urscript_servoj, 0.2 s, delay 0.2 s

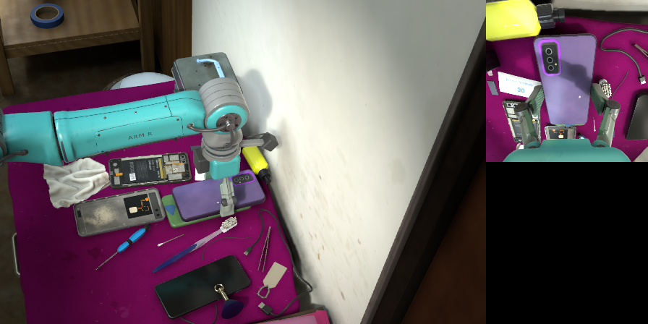R joints 2 47 46 0 -93 -5, 1055 -25 17, 1 0 -100, 5 -100 0, 79. Camera 792 -790 1044, 24 61 -75, 95 -30 7
servoj([0.0322, 0.8244, 0.8094, -0.0023, -1.6226, -0.0869])
rq_move(44)

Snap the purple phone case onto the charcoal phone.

servoj([0.0339, 0.8282, 0.7965, 0.0022, -1.6208, -0.0884])
rq_move(5)
